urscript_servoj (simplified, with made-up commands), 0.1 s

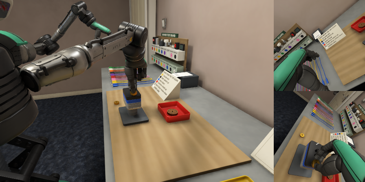R joints 108 33 -85 85 109 -64 -28, 566 -14 954, 2 0 -100, 22 98 0, 8, tips 14 35 125, 24 58 126, 6 58 125, -10 40 66, -22 39 59. L joints 97 78 -50 116 82 -91 35, 488 325 1067, 0 0 -100, -100 0 0, 96, tips 15 12 123, 21 -106 124, 4 -106 125, -12 -107 122, -28 -104 102. Torso joints 168. Camera 472 -537 1165, 19 90 -39, 98 -22 -3
right: servoj([1.8783, 0.5808, -1.4808, 1.4853, 1.9008, -1.1225, -0.4880])
right: rq_move(233)
right: set_thumb([0.014, 0.035, 0.125])
right: set_index([0.024, 0.058, 0.126])
right: set_middle([0.006, 0.058, 0.125])
right: set_ring([-0.010, 0.040, 0.066])
right: set_little([-0.022, 0.039, 0.059])
left: servoj([1.6874, 1.3650, -0.8717, 2.0212, 1.4266, -1.5920, 0.6034])
left: rq_move(0)
left: set_thumb([0.015, 0.012, 0.123])
left: set_index([0.021, -0.106, 0.124])
left: set_middle([0.004, -0.106, 0.125])
left: set_ring([-0.012, -0.107, 0.122])
left: set_little([-0.028, -0.104, 0.102])
set_torso([0.168])

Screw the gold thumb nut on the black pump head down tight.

right: servoj([1.9886, 0.6447, -1.6206, 1.6874, 1.6122, -0.9769, 0.1763])
right: rq_move(239)
right: set_thumb([0.016, 0.038, 0.124])
right: set_ring([-0.010, 0.040, 0.065])
right: set_little([-0.021, 0.039, 0.059])
left: servoj([1.6929, 1.3585, -0.8695, 2.0161, 1.4253, -1.5996, 0.6023])
set_torso([0.166])
